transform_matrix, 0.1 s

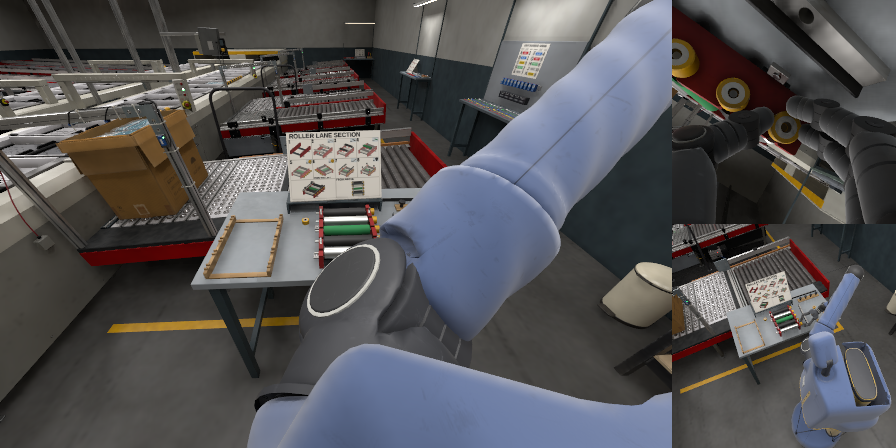R 68 -767 53, 80 18 -57, -50 73 -47, 16, tips 0 -21 176, 15 11 175, -15 24 179. Base. Head -74 37. Camera 72 -93 653, 22 -77 -60, -96 -28 0
matrix: -0.327 -0.502 0.801 0.068 -0.662 0.726 0.184 -0.767 -0.674 -0.470 -0.570 0.053; gripper: 0.016; thumb: 0.000 -0.021 0.176; index: 0.015 0.011 0.175; middle: -0.015 0.024 0.179
base: 0.000 0.000 0.000
head: -1.288 0.640

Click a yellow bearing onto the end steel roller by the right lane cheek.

matrix: -0.331 -0.494 0.804 0.058 -0.665 0.727 0.173 -0.771 -0.670 -0.477 -0.569 0.054; gripper: 0.000; thumb: 0.000 -0.008 0.171; index: 0.015 0.009 0.174; middle: -0.015 0.004 0.171
head: -1.287 0.640
